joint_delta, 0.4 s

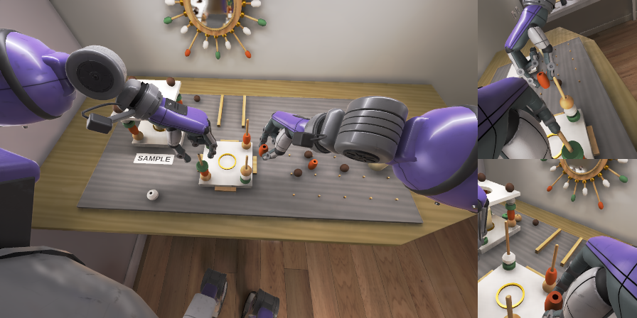R joints 96 39 -89 126 -132 53 -107, 396 51 126, -20 35 -92, 87 50 0, 7, tips 15 31 124, 16 62 126, 7 43 68, -10 40 60. L joints 64 85 -55 134 99 -47 -18, 326 186 130, -15 -12 -98, -50 86 -3, 22, tips 15 -21 124, 15 -73 125, 7 -44 69, -10 -40 61. Torso joints 444. Base. Head 20 59. Camera 145 23 493, 48 18 -86, 34 -94 0

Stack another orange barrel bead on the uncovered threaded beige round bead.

R554490537572549574555493t501514496i502486496m500500496r500501497 L593494582430633356473501t500501500i500500500m499500505r500500503 B500500500 E500499
